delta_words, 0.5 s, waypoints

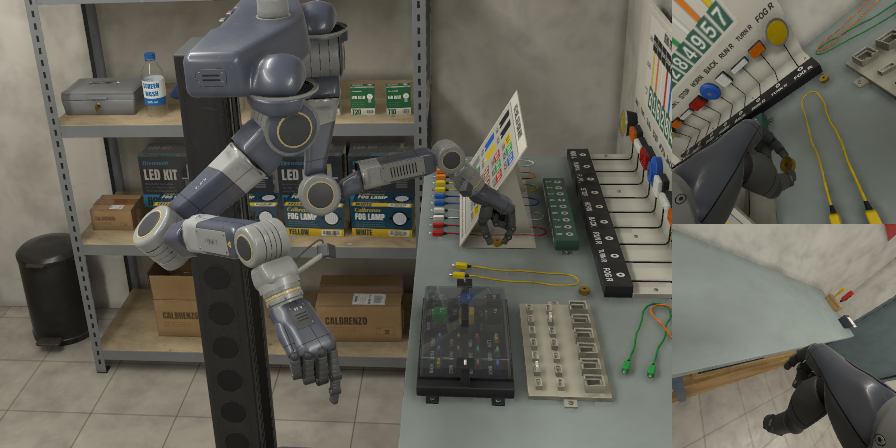R -72 852 1211, 0 100 1, 56 1 -83, 50, tips 15 2 124, 15 91 126, 6 43 74, -10 40 66, -21 39 59. L 325 981 1932, 0 100 0, -100 0 -1, 9, tips 15 -30 124, 15 -64 125, 7 -44 63, -10 -41 57, -22 -42 51. Base. Camera 1035, -2 43 90, 100 5 0

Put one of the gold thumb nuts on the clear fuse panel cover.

R right 1 cw 1 close 1t500500500i500500500m500500500l500500500 L left 18 up 57 near 66 cw 5 close 9t501490498i501509498m500499500r500499499l500500500 B501500500
